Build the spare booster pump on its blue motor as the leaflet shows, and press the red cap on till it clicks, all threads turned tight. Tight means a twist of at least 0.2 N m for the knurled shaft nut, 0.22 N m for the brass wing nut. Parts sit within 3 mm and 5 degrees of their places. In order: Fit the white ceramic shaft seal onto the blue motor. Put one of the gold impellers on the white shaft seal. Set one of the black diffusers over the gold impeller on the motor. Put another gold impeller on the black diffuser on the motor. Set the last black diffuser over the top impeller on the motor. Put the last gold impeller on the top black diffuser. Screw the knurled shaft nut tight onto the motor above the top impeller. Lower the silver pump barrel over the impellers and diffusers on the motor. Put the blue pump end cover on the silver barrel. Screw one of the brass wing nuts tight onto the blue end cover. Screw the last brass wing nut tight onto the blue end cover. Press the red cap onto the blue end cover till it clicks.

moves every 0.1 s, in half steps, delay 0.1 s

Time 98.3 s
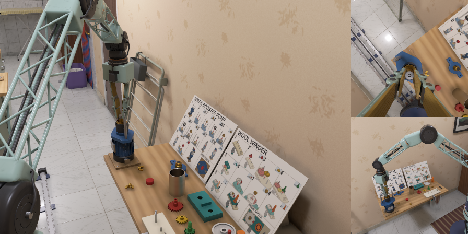C524 R436667635500600500586500448025e422529530

R498498499500582500500
R498498499500584500500
R497498501500584500500
R497498501500584500500
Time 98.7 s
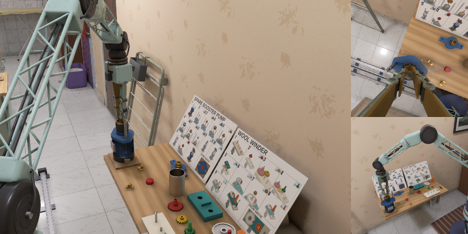C524 R436667635500600500547500411025e422529530

R497498501500584500500
R497498501500584500500
R497498501500582500500
R497498501501582503500
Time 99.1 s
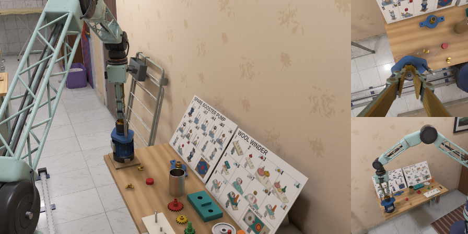C524 R436667635501600500479500402025e422529530

R497498501501584503500
R499498502500584500500
R499498502500584500500
R499498502500582500500
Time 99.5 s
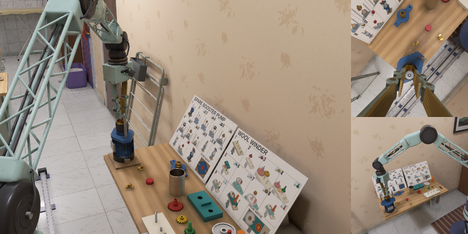C524 R436667635501600499431500427024e422530530

R499498502502582501500
R499498502502584501500
R499498502502584501500
R499498502500582500500
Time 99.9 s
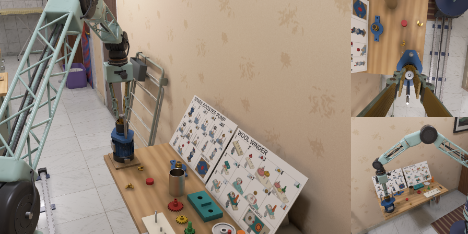C524 R436667635500600500402500481024e422529530

R499498502500582500500
R499498502500582500500
R499498502502582501500
R499498502502582501500
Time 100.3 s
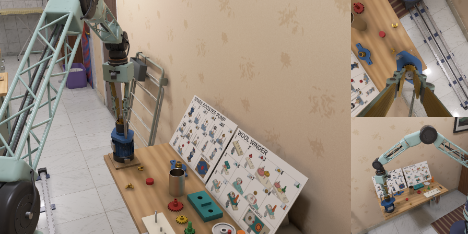C524 R436667635500600500409500541024e422530530

R499498502500584500500
R499498502500582500500
R499498502500582500500
R499498502503582499500
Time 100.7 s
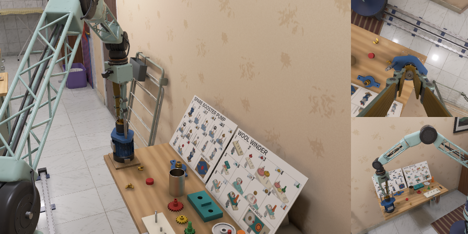C524 R436667635500600500450500587024e422530530

R499498502501582498500
R499500502500582500500
R499500502501582503500
R499500502502582501500
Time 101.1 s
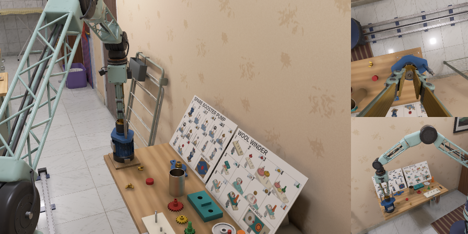C524 R436667635500600500510500600024e422530530

R499500502501582498500
R499500502500582500500
R499500502502582501500
R499500502502582501500
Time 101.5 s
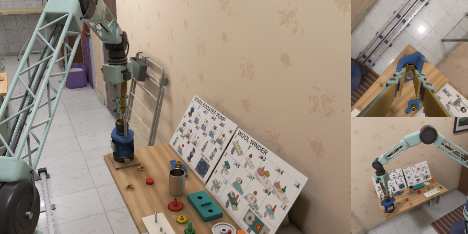C524 R436667635500600500566500575024e422530530

R499500502500582500500
R499500502500582500500
R499500502502582501500
R499500502502572501510
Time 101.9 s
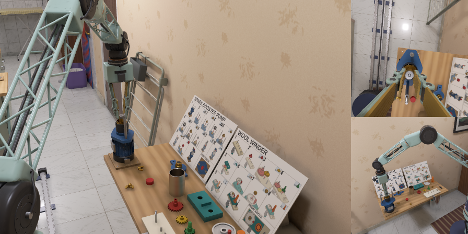C524 R436667635500600500597500523024e422530530

R499500502500540500500
R499500502500512500500
hold
R501498498500488500500
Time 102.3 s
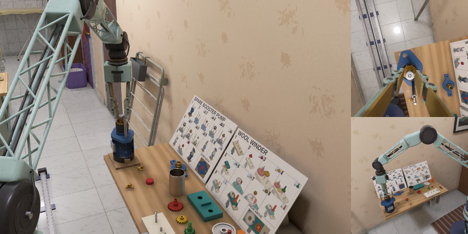C524 R436667635500600500600500505035e422530531

R500498500500458500500
R500500500500430500500
R500500500500418500500
R500502500500418500500
